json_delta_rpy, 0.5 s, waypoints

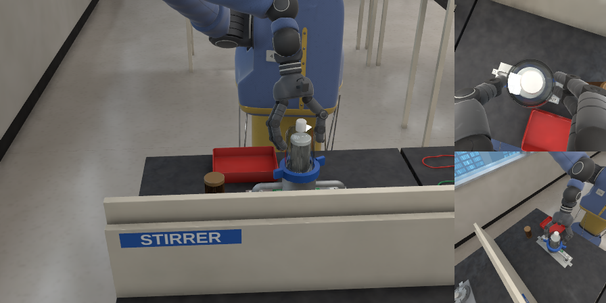R 762 39 202, 41 17 -90, 38 -92 0, 90, tips 0 -57 177, 15 55 178, -15 56 178. Base. Camera 2075 7 958, -85 -11 -52, -11 99 -3

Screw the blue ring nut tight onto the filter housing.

{"arm": {"position": {"x": -99.3, "y": -30.9, "z": 11.5}, "rotation": {"roll": 11.3, "pitch": 8.6, "yaw": 3.8}, "grip": 0.65, "thumb": {"thumb_x": 0.0, "thumb_y": -4.8, "thumb_z": 0.0}, "index": {"index_x": 0.0, "index_y": 5.7, "index_z": 0.0}, "middle": {"middle_x": 0.0, "middle_y": 4.7, "middle_z": 0.0}}, "base": {"forward": 0.0, "left": -0.1, "turn_left": 0.0}}
